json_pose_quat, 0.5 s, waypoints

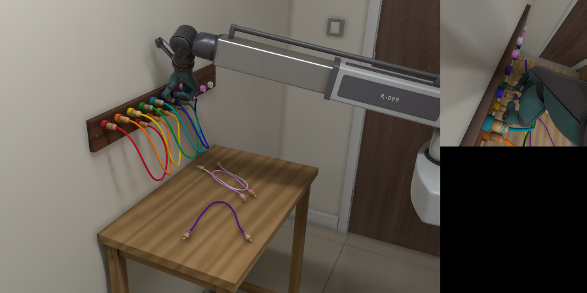R 883 64 312, 42 25 -87, -15 -93 -34, 12, tips 17 26 104, 17 69 105, 7 36 86, -8 31 78, -19 32 70. Base. Camera 188 1267 784, 36 -83 -42, -91 -40 1
{"arm": {"position": [0.883, 0.064, 0.312], "rotation": [0.155, -0.961, 0.111, -0.202], "gripper": 0.012, "thumb": [0.017, 0.026, 0.104], "index": [0.017, 0.069, 0.105], "middle": [0.007, 0.036, 0.086], "ring": [-0.008, 0.031, 0.078], "little": [-0.019, 0.032, 0.070]}, "base": [0.000, 0.000, 0.000]}

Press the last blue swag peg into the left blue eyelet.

{"arm": {"position": [0.882, 0.066, 0.306], "gripper": 0.003, "thumb": [0.018, 0.031, 0.104], "index": [0.019, 0.060, 0.104], "middle": [0.006, 0.036, 0.085], "ring": [-0.008, 0.031, 0.077], "little": [-0.018, 0.032, 0.070]}}
